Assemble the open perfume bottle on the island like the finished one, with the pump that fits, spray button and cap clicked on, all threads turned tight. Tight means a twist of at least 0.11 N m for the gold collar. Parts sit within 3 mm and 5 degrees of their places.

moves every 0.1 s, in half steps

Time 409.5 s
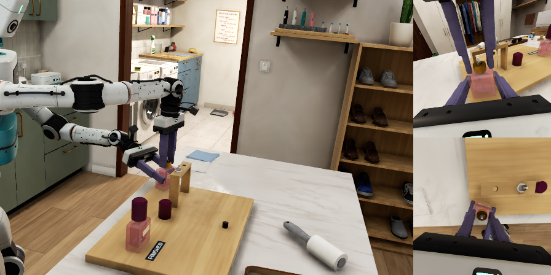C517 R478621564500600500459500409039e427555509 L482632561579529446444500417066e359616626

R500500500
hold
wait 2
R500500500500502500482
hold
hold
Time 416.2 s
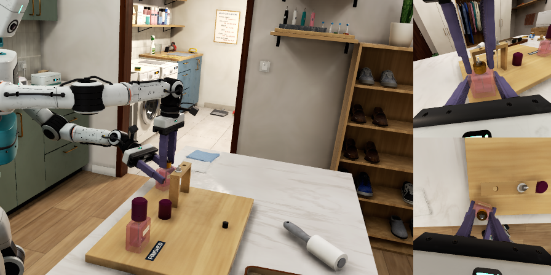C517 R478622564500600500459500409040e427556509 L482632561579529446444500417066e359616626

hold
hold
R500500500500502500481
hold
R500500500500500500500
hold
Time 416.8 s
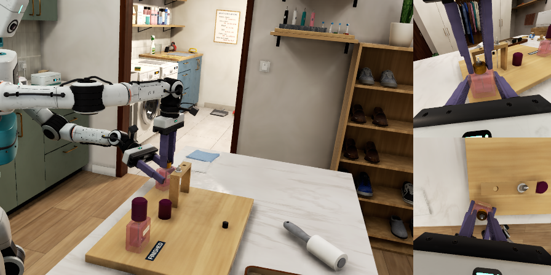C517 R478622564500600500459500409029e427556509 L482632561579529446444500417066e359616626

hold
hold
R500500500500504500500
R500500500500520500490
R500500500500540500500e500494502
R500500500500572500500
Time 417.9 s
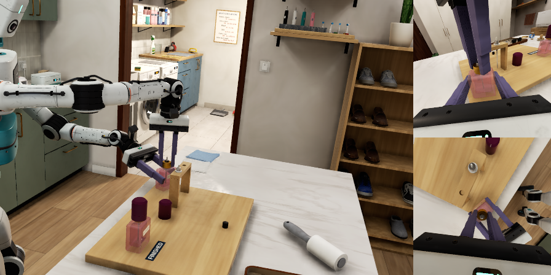C517 R478622564500600500400500501028e427554509 L482632561579529446444500417066e359616626

R500500500500616502500
R498500500500616500500e500496498
R498500500500614500500
R498502498500614502500e500494502
R498502500500614502500
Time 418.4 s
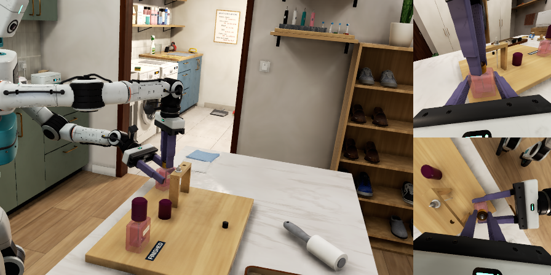C517 R478622564500600500453500588028e427554509 L482632561579529446444500417066e359616626

R498502500500614502500
R498502500500614502500e498496500
R498502500500614502500
R498502500500616500500
R498502500500616500500e500494500
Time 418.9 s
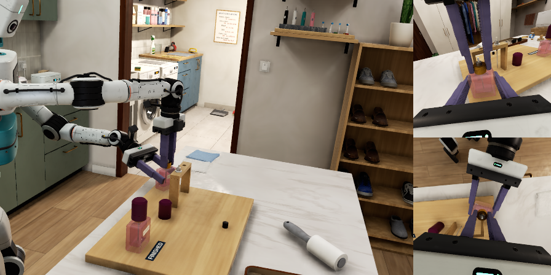C517 R478622564500600500556500583028e427553509 L482632561579529446444500417066e359616626

R498502500500614500500
R498502502502614500500
R498502502502614500500
R500502500500612500500e498494500
R500502498500592502500
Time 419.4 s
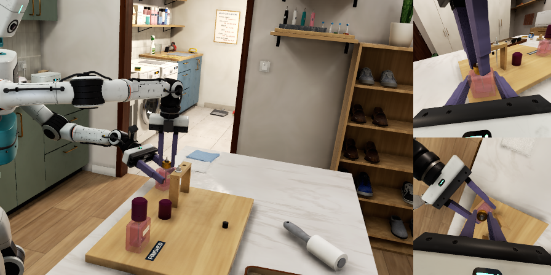C517 R478622564500600500600500493030e426552509 L482632561579529446443500418066e360615626

R500500500500566500500
R500500500500536500500
R500500500500514500500
hold
hold
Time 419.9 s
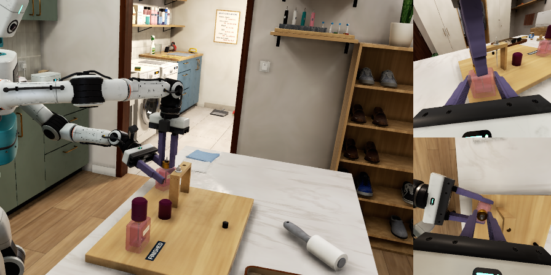C517 R478622564500600500593500462029e426551509 L482632561579529446444500417066e359616626

R500500500500516500500
R500500500500528500500
R500500500500522500500
hold
hold
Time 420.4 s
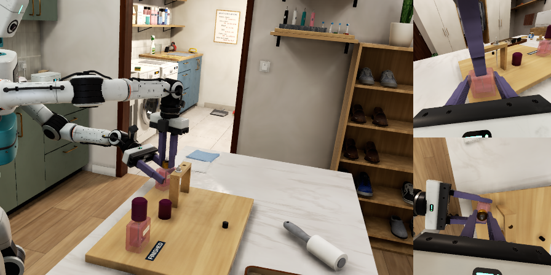C517 R478622564500600500587500451028e426552509 L482632561579529446443500418066e360616626

R500500500500502500510
R500500500500502500507
hold
hold
R500496500
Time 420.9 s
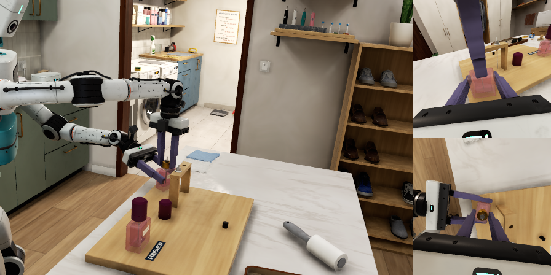C517 R478622564500600500586500450035e426552509 L482632561579529446444500417066e359616626

R500482500
R500462500500496500500
R502438500500476498500e494466503
R506422497499454494500e494458501
R513428491497430490500e493464495
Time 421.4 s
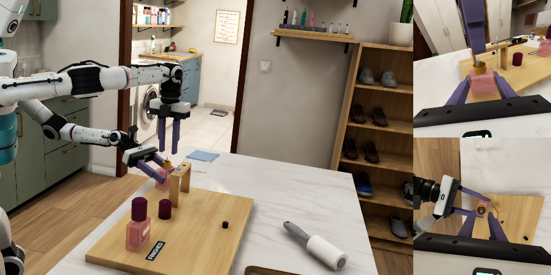C517 R479608564503600500596497472035e425545509 L483632561579529446444500417066e359616626

R522448484495412488500e497478492
R538474474495404488500e498494484
R549496467497402488500e504508478
R558516458497402488500e506516475
R562524454495402488500e504518478 L500500500
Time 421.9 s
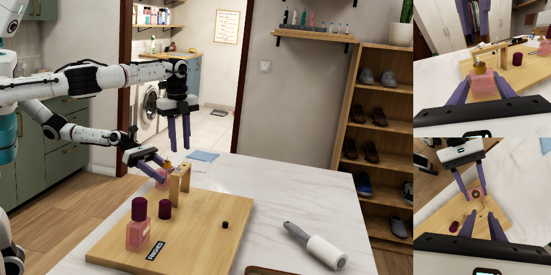C517 R491605555513599504581487558035e425544504 L483632561579529446444500417066e359616626

R554522456489402487500
R542516462482404484500
R537514464478404484500
R537512466478404484500
R537512466480404484500e499506474
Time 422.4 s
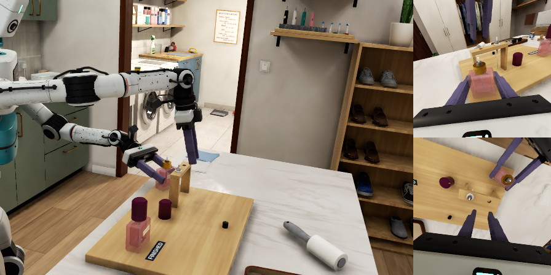C517 R502609545523597504502496600035e426548499 L483632561579529446444500417066e359615626

R537512464480406484500e497504470
R534510462476406484500
R534512460472406485500
R534512460468408485500
R532510459464410485500
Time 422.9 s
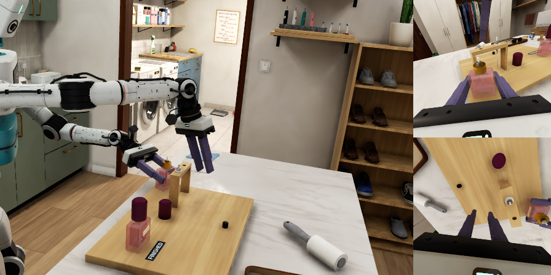C517 R511612535532595505432519571035e425551493 L483632561579529446444500417066e359616626

R530508459462408484500e498500480
R530508459464408483500
R530506459464410483500
R530508457462410484500
R533510446458412486500
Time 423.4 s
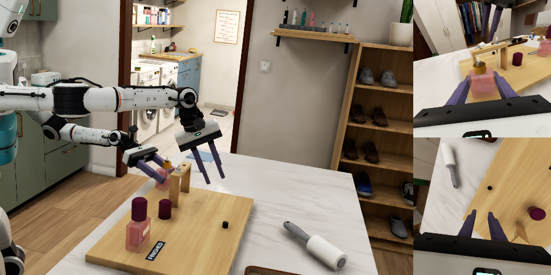C517 R520614523543590504412543478035e424553486 L482632561579529446444500417066e359616626

R536510436453414489500
R535512432450416487500e499506486
R532516437448416487500e496506482
R527526447448416487500e494514479
R520540462451418489500e494522479
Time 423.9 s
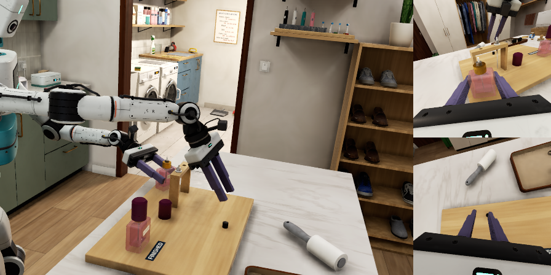C517 R528620507551586500464521409035e423556482 L482632561579529446444500417066e359616626

R514548479455426488500e494522479
R507550489463438490500
R502542498477464494500
R500528500492486499500
R500514502
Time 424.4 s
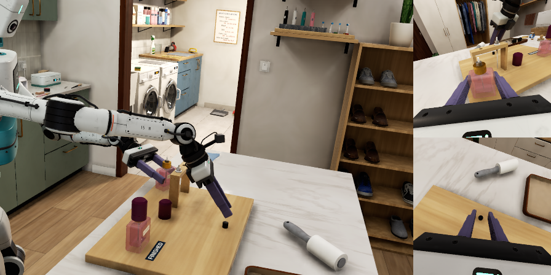C517 R530630504556583501502500400035e422561478 L482632561579529446444500417066e359616626

hold
hold
hold
R500510500
R500524500
R500536502
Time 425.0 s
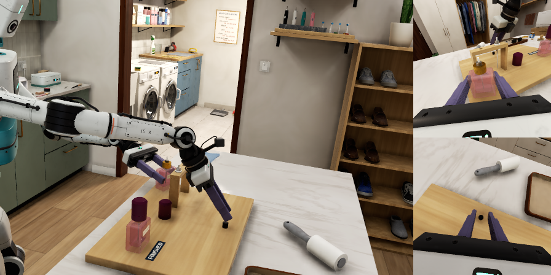C517 R530633505556583501502500400035e422563479 L482632561579529446444500417066e359616626

R500540502
R500534502
R500524500
hold
R500502500
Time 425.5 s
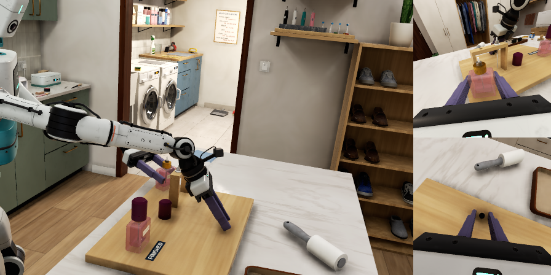C517 R530640505556583501502500400035e423567481 L482632561579529446444500417066e359616626

R500500500
hold
R500500500500500500474
hold
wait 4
R500498500
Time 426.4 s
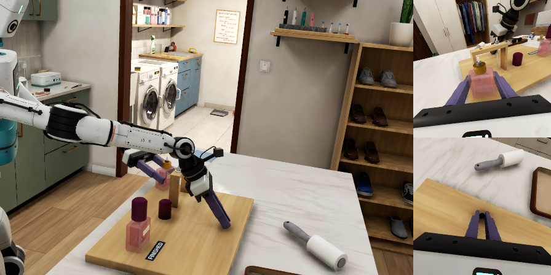C517 R530640505556583501502500400016e423567481 L482632561579529446444500417066e359616626

R500484500
R498466502
R492442519500494500500
R484426542500486500500e494458482 Le500500500
R473430569500484500500
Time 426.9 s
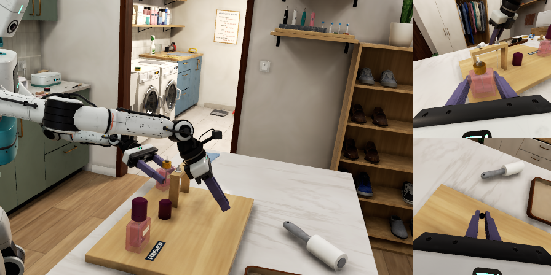C517 R527627511556583505508500400016e422561478 L483632561579529446444500417066e359616626

R463444590500484500500
R454454601500484500500
R448458600500484502500
R441460594500482502500e498470504
R433460589500482502500
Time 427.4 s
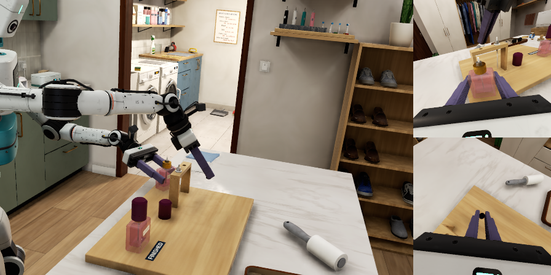C517 R513614537555583513523500403016e421553478 L483632561579529446444500417066e359616626

R424458580500482502500
R417460571500482502500
R410460563500484500500
R403460556500484500500e488474485
R398466548500482502500e486476481
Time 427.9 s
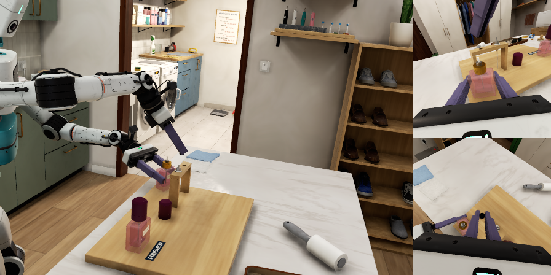C517 R489603555553582521539499408016e419546474 L483632561579529446444500417066e359616626

R398480542500482502500e488484483
R419514532500482502500e492500485
R444542522500482502500
R471548511500488504500
R490532503
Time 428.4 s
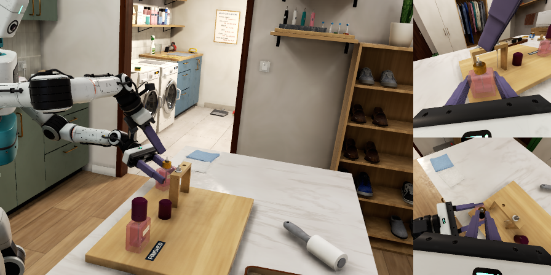C517 R473609561548583528551500414016e417547471 L482632561579529446444500417066e359616626

R500516500
hold
hold
hold
R515500509
R528500515
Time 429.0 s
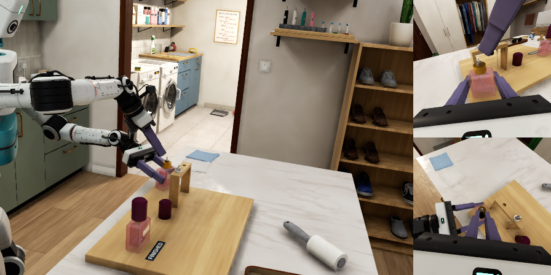C517 R474610562548583528551500414016e418548472 L482632561579529446444500417066e359616626

R528502517
R521504514
R513504509
R506504503
R502508500500500498500
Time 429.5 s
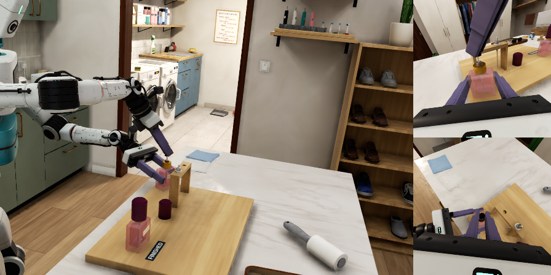C517 R479611565548583528551500414016e420548476 L482632561579529446444500417066e359616626

R500512500
R500510500
hold
hold
hold
R500506500
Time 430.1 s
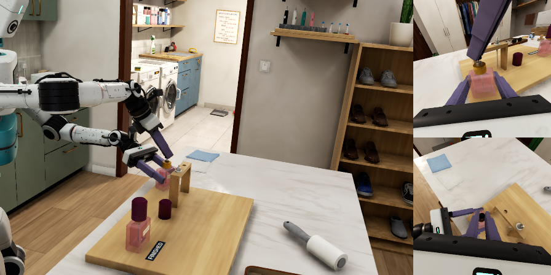C517 R479613565548583528551500414016e420549476 L482632561579529446444500417066e359616626

R502512500
R502516500
R502520500
R502528500
R502534498
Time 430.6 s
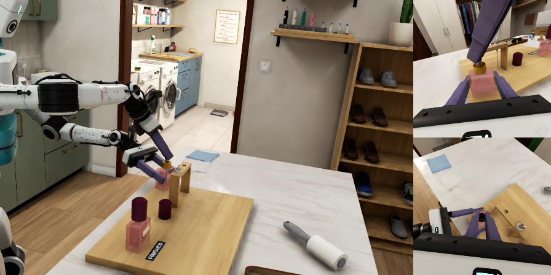C517 R479614565549582529551500414016e420550476 L482632561579529446444500417066e360616626

R500534498
R500534498
R500532498
hold
hold
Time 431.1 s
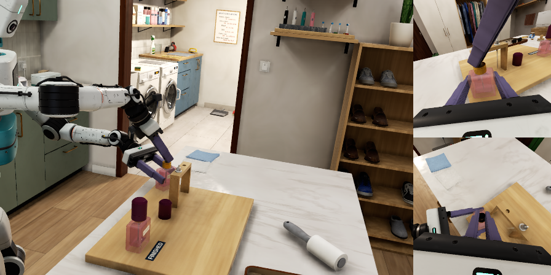C517 R479616565550582529551500414016e421551476 L482632561579529446444500417066e360616626

R498524496
R498522496
R498514496
R498506496
R498500496
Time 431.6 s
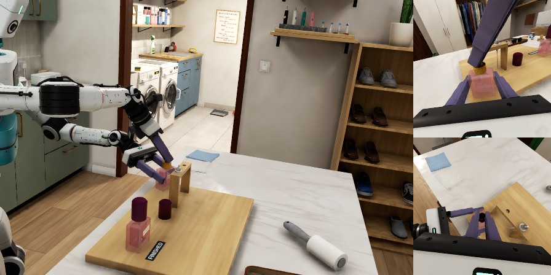C517 R479617565549582529551500414016e421551476 L482632561579529446444500417066e359616626

R498496498
R498494498
hold
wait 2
R498496500500500500540
hold
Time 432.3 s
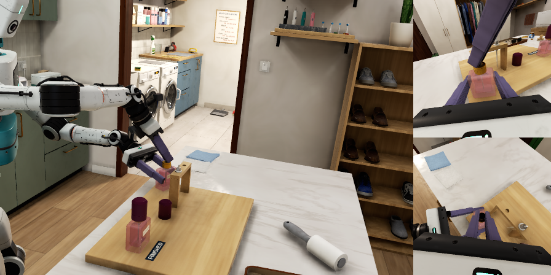C517 R479616565548583528551500414016e421551476 L482632561579529446444500417066e359616626

hold
hold
hold
hold
R500490500e498488498
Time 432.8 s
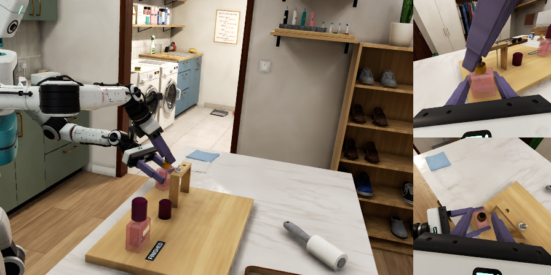C517 R479616565548583528551500414056e421551476 L482632561579529446444500417066e359616626

R500470500
R501444492500504502500
R501422474499514506500
R506434441497520508500
R508480403497524508500
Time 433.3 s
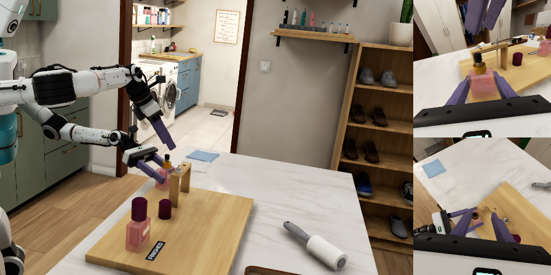C517 R480601559548585523543500410056e418544474 L482632561579529446444500417066e359616626

R510522378497524508500e467510435
R512542374497522508500
R510550378497518508500
R510556380497516508500
R509560393497518506500
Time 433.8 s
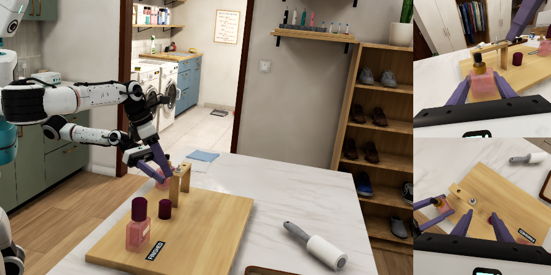C517 R483613523544589512523501403056e409551456 L482632561579529446444500417066e359616626

R508560415497520506500
R503554445497514506500
R502540476498508504500
R502524496
R500510502
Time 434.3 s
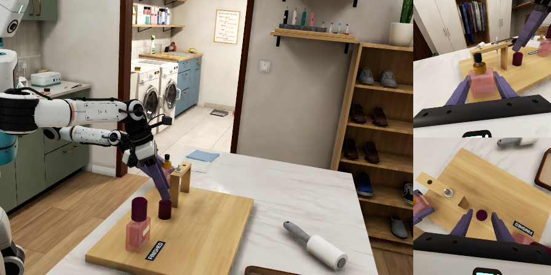C517 R484624513542591506514500401056e406555452 L482632561579529446444500417066e359616626

hold
hold
R500512500e500498500
R500526500e505498506
R502540500
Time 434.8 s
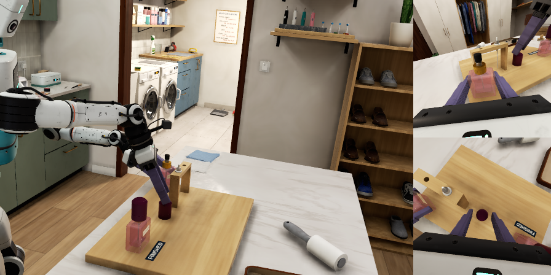C517 R484628513542591506515500401056e406555453 L482632561579529446444500417066e359616626

R502546500
R500540498
R500526500
R500512500
hold
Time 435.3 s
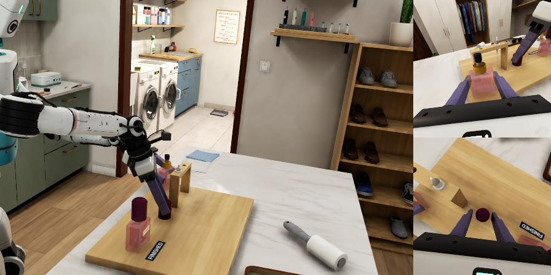C517 R484636513542591506515500401056e407557454 L482632561579529446444500417066e359616626

hold
hold
R500500500500500500475
hold
hold
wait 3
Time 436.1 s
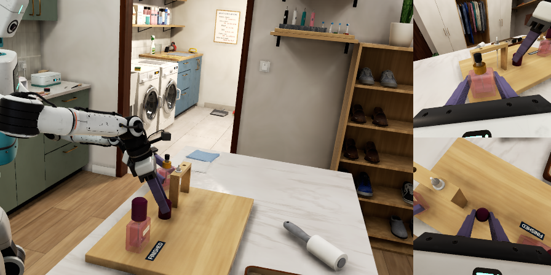C517 R484636513542591506515500401038e407557454 L482632561579529446444500417066e359616626

R500488500
R500470500
R500440502500498498490
R499406506500492500500
R490388525500488500500
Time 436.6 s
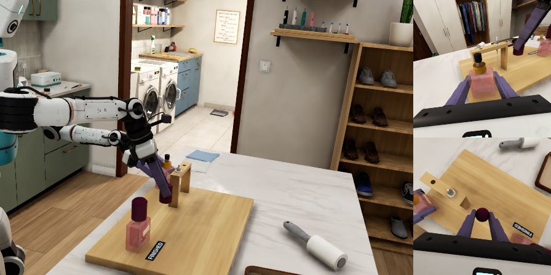C517 R483620514542590508518500402038e406554452 L483632561579529446444500417066e359616626

R481392552500486500500e510462517
R472414581498486500500e524458536
R466440604498486502500e533464549
R461460616500486500500e538470561
R460468621500488500500e537468567
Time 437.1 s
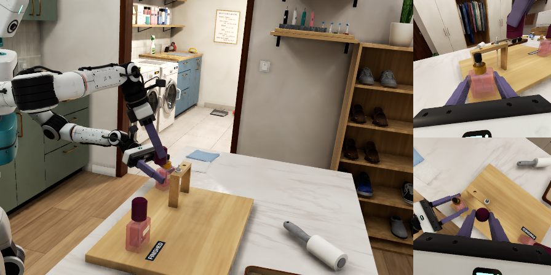C517 R475601540541591513531499405038e412545462 L483632561579529446444500417066e359616626

R461478616500488500500e533470569
R463492608502488500500e529478567
R474508579502488500500
R486520540
R497520512502496502500
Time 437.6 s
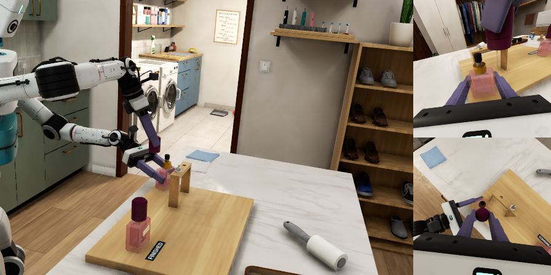C517 R467602560539591516539499408038e419541477 L483632561579529446444500417066e359616626

R500512500
hold
hold
hold
R523500510
R546502520
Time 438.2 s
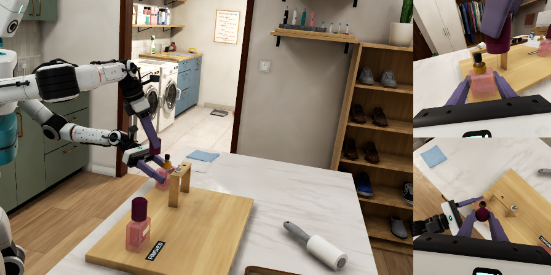C517 R469603561539591517540500408038e419542478 L482632561579529447444500417066e359616626

R548506521
R538508516500500498500
R523518510
R513528505
R504532502
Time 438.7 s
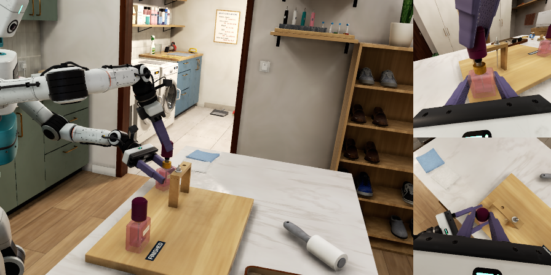C517 R478607565539591517540500408038e422544484 L482632561579529446444500417066e359616626

R500530500
R500524498e500502498
R500516498
R500506500
R500504500
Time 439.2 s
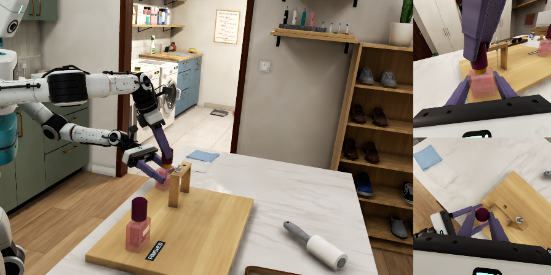C517 R478612564539591517540500408038e422545484 L482632561579529446444500417066e359616626

hold
hold
R500508500
R500514500
R500518500
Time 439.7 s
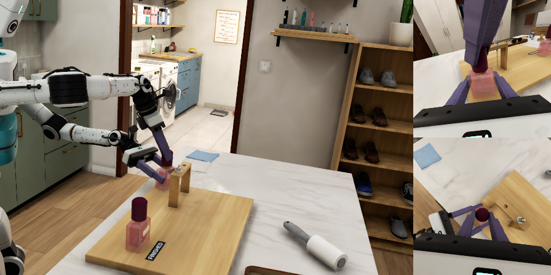C517 R478614564539591517540500408038e423546484 L482632561579529446444500417066e359616626

R500516500
R500516500
R500522500
R500528498
R500536498
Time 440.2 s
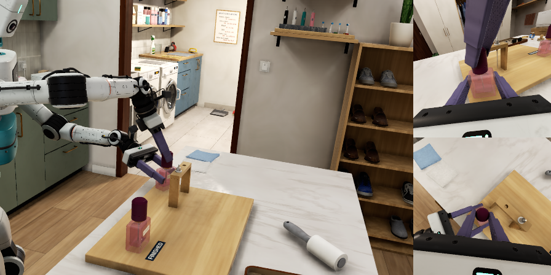C517 R478615565540590517539500408038e423547484 L482632561579529446444500417066e360615626

R500540498
R500544498
hold
hold
hold
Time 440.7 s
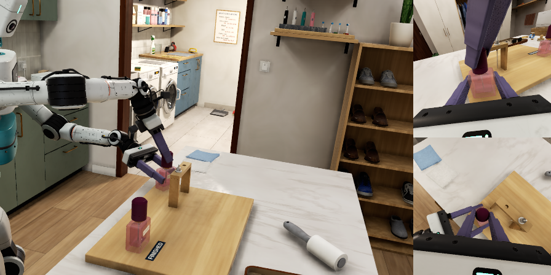C517 R479616565541589518539500408038e423548484 L482632561579529446444500417066e360615626

hold
R498532498
R498522498
R498512498
R498504498
R498498498
